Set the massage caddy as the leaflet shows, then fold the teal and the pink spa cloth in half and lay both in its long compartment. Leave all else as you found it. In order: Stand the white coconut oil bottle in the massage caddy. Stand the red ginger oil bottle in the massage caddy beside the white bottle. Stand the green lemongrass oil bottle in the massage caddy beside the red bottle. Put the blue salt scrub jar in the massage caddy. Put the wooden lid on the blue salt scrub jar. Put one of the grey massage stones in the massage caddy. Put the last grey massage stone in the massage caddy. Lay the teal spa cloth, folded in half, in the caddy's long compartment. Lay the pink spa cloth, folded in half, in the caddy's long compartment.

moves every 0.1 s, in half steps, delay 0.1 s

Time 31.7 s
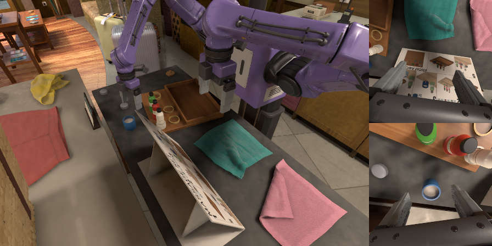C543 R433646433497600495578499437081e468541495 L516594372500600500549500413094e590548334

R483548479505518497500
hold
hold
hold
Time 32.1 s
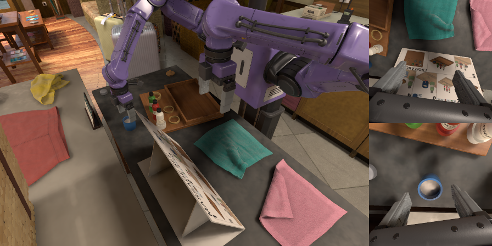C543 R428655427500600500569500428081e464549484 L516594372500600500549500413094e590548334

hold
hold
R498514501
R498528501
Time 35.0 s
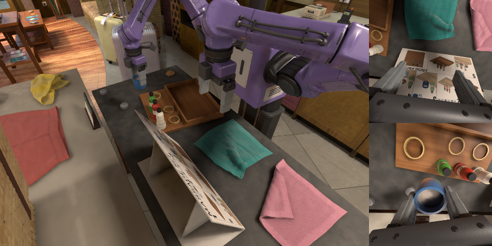C543 R442628460499600499569500428054e483530520 L516594372500600500549500413094e590548334

R537512573e460672681
R524518564502500499500e456712665
R517540559e470714629
R516566552e486706593
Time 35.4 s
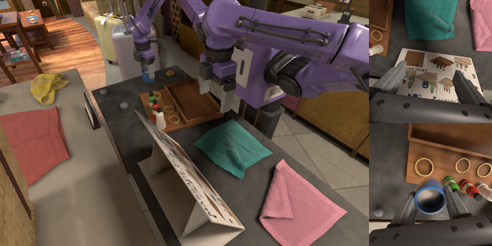C543 R449629474501600500570499428054e481550547 L516594373500600500549500413094e590549334

R515592537501500502500e496666557
R512604521e496624529
R506598508e497568512
R502582504e494538501
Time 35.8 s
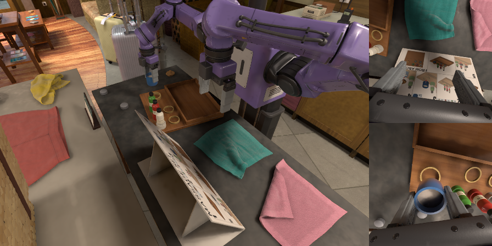C543 R452641480500600500570500428054e479578559 L516594373500600500549500413094e590549334

R501554502e498516501
R502528499e499508503
hold
hold
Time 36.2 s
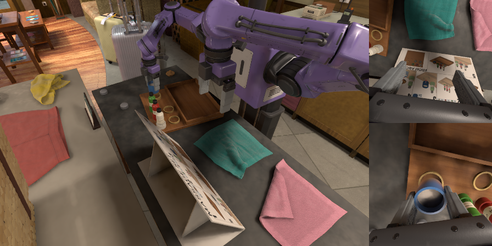C543 R452652481500600500570500428054e478583559 L516594372500600500549500413094e590549334

R500500500
hold
R500500500
R500510500
R502524499
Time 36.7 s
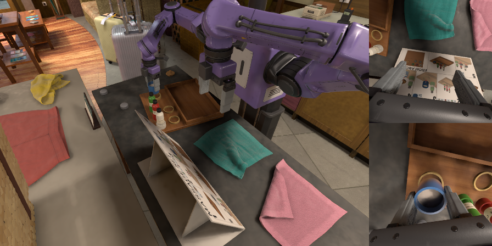C543 R452652481500600500570500428054e478583559 L516594372500600500549500413094e590549334

R502538499
R500544500
R500540500
R500532500
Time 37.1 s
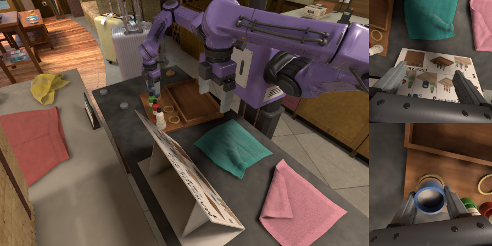C543 R452658481500600501570500428054e477581558 L516594372500600500549500413094e590549334

R502520499
hold
hold
hold
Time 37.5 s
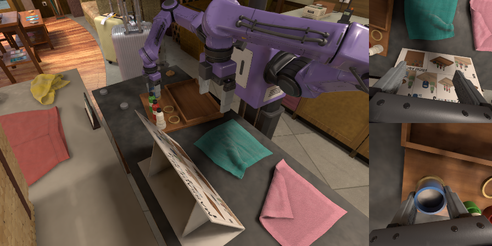C543 R452661481500600500570500428054e476580557 L516594373500600500549500413094e590549334

R500502500
hold
R500500500
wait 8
R500502500500500500517
hold
hold
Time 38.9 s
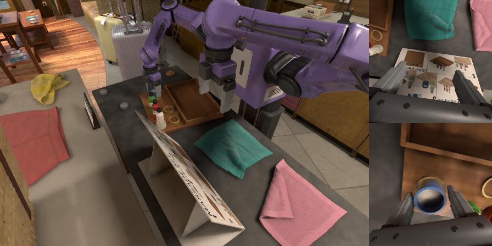C543 R452661480500600500570500428071e476580557 L516594372500600500549500413094e590549334

R500502500
hold
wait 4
R500480500
R501458502
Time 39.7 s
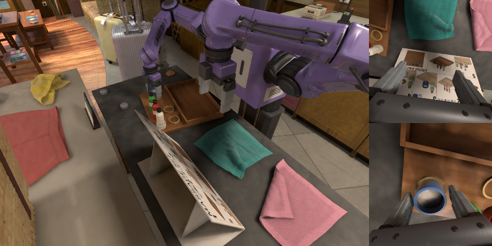C543 R452662481500600500570500428071e475580556 L516594372500600500549500413094e590549334

R501422506e527544529
R504398518500502500495
R505398548500506500500e563620543
R508420582500512500495e585644539
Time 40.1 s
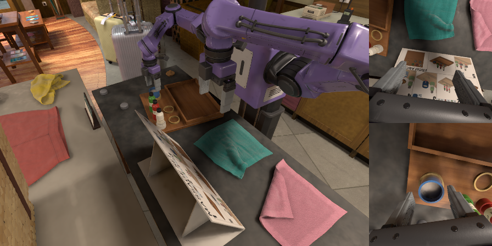C543 R452650482500600500569500428066e479585560 L516594372500600500549500413094e590549334

R511462612500518500500e617660537
R512500634500522500495
R516526641503524501500
R519540644504524500496e657580514
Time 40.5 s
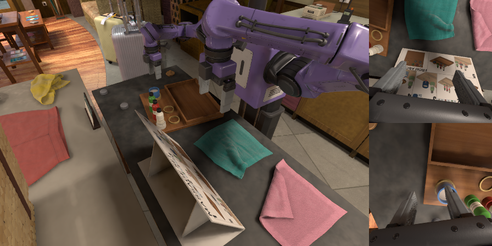C543 R454643498500600498563499422056e495609566 L516594373500600500549500413094e590549334

R527544642504524500500e655544510
R532546642504522498495e655518509
R540544640504522498500e651500501
R545544636504522498495e644486496
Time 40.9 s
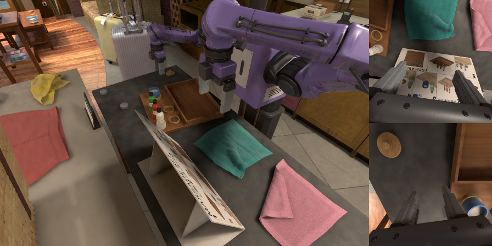C543 R458650519500600498553499415047e520620567 L516594372500600500549500413094e590549334

R547540628504522500500e633472490
R547538617502520499500e618420506
R542532602502516499500e591368519
R533526584503514501500e565334525
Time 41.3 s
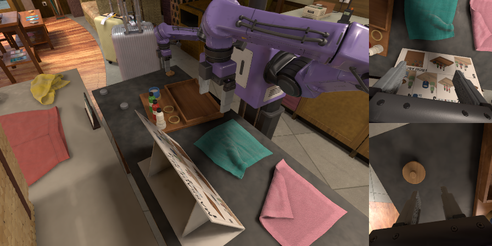C543 R465657538501600499543499410042e541617566 L516594373500600500549500413094e590549334

R520516561e537356518
R511508537e517408508
hold
hold
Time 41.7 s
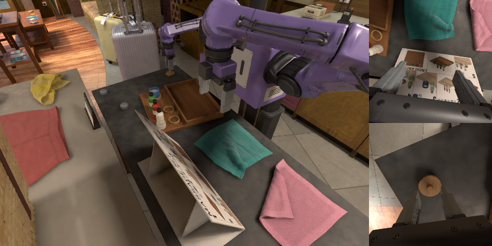C543 R469659548500600500538500408042e549595569 L516594373500600500549500413094e590549334

hold
hold
hold
R501516497e495488503
R501530497500500500486e486480504
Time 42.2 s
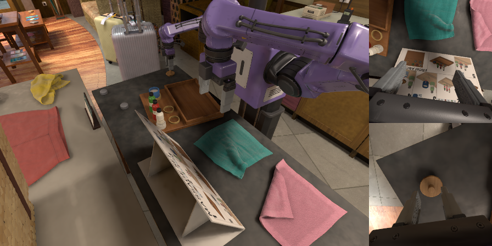C543 R469659548500600500538500408042e549593569 L516594373500600500549500413094e590549334

R501540497e486470507
R499540498500500500483e479470508
R500528500e485478505
R502516499500500500492e490486502
